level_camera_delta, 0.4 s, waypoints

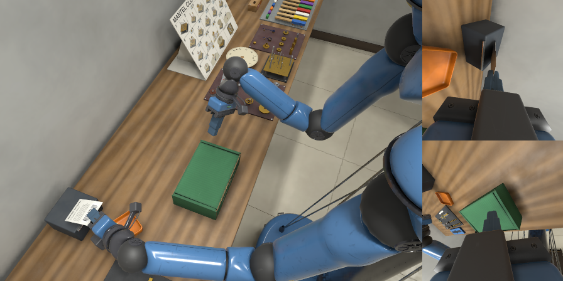R 15 846 652, -29 88 -37, 65 46 60, 0. L -321 856 357, -67 42 62, -41 -90 16, 0. Base. Camera 1806, 1 81 59, 100 -1 0

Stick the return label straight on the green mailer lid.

R462485482499510490500 L553443507502500503501 B500500500
